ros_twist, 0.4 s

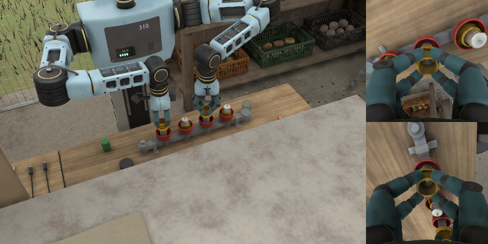R 348 8 925, 0 0 -100, -97 26 0, 8, tips 19 -12 130, 19 12 130, -19 13 130, -19 -12 130. L 350 178 925, 0 0 -100, -38 -92 0, 5, tips 19 11 130, 19 -11 130, -19 -13 130, -19 15 130. Base. Camera 1196 -219 1783, -67 24 -70, 37 93 -3

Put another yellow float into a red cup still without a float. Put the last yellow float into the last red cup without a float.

right_twist: {linear: {x: -0.001, y: 0.001, z: -0.025}, angular: {x: 0.00, y: 0.00, z: 0.00}}
right_gripper: {position: 0.000}
right_thumb: {thumb_x: 0.000, thumb_y: 0.000, thumb_z: 0.000}
right_index: {index_x: 0.000, index_y: 0.000, index_z: 0.000}
right_middle: {middle_x: 0.000, middle_y: 0.000, middle_z: 0.000}
right_ring: {ring_x: 0.000, ring_y: 0.000, ring_z: 0.000}
left_twist: {linear: {x: -0.001, y: 0.000, z: -0.026}, angular: {x: 0.00, y: 0.00, z: 0.00}}
left_gripper: {position: 0.000}
left_thumb: {thumb_x: 0.000, thumb_y: 0.000, thumb_z: 0.000}
left_index: {index_x: 0.000, index_y: 0.000, index_z: 0.000}
left_middle: {middle_x: 0.000, middle_y: 0.000, middle_z: 0.000}
left_ring: {ring_x: 0.000, ring_y: 0.000, ring_z: 0.000}
cmd_vel: {linear: {x: 0.000, y: 0.000}, angular: {z: 0.000}}
